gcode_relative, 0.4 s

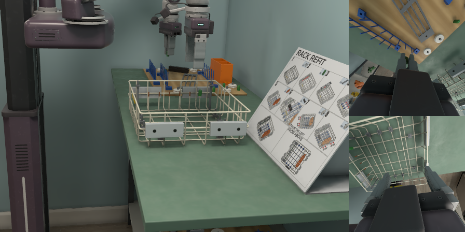R 363 -299 226, 0 0 -100, 0 -100 0, 94. L 394 271 153, 0 1 -100, 40 -91 -1, 11. Base. Camera 70 -1498 459, 19 93 -31, 98 -18 4

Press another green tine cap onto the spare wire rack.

T1 G91 G1 X0.0 Y-0.5 Z-0.1
T2 G91 G1 X7.6 Y-116.2 Z0.1 A0.0 B-0.1 C-13.1 S0.0
